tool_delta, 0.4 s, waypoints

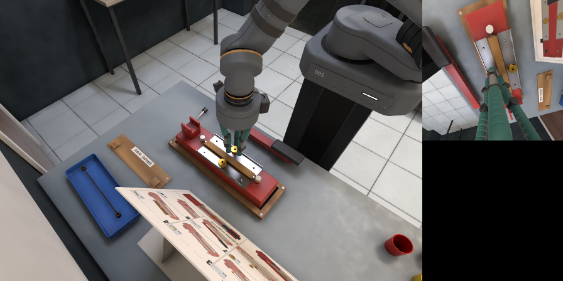R 51 573 397, 1 100 0, -32 1 -95, 21. Base. Camera 665, -2 80 59, 100 3 0

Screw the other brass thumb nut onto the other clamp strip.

R500500505500500561491 B500500500
